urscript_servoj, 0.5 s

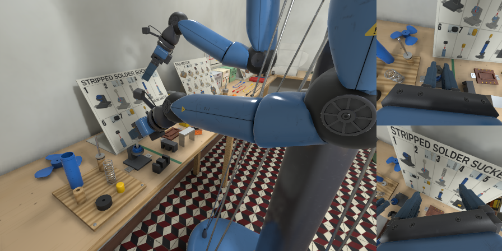R joints 25 -16 131 12 -82 150, 423 -327 269, 58 -4 -82, 8 -99 11, 94. L joints -45 -12 92 -18 -28 -158, 415 -76 123, 66 -46 -59, -57 -82 0, 18. Torso joints 845. Base. Camera 234 444 413, 2 -90 -44, -100 -3 2
servoj([0.4408, -0.2836, 2.2922, 0.2097, -1.4284, 2.6224]) # right
rq_move(0) # right
servoj([-0.7868, -0.2114, 1.6089, -0.3062, -0.4889, -2.7645]) # left
rq_move(206) # left
set_torso([0.845])
set_base([0.000, 0.000, 0.0000])

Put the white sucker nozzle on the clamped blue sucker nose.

servoj([-0.7843, -0.2073, 1.5891, -0.3116, -0.4732, -2.7585]) # left
rq_move(216) # left
